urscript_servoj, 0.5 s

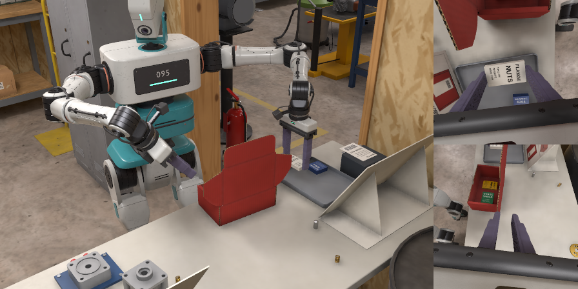R joints 101 31 -92 54 134 -85 -66, 585 -117 1087, -6 64 -77, 100 3 -6, 25. L joints 97 58 -98 95 93 -87 -45, 486 331 933, 1 0 -100, -99 -14 -1, 81. Torso joints 361. Base. Camera 1652 -584 1812, -77 41 -49, 47 88 -2
servoj([1.7654, 0.5334, -1.6091, 0.9362, 2.3331, -1.4907, -1.1527]) # right
rq_move(206) # right
servoj([1.6905, 1.0064, -1.7148, 1.6537, 1.6202, -1.5170, -0.7886]) # left
rq_move(94) # left
set_torso([0.361])
set_base([0.000, 0.000, 0.0000])

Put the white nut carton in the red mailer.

servoj([1.7700, 0.5320, -1.6086, 0.9333, 2.3335, -1.4948, -1.1504]) # right
servoj([1.6961, 0.8194, -1.7009, 1.8129, 1.6451, -1.5102, -0.5139]) # left
rq_move(118) # left
set_torso([0.358])
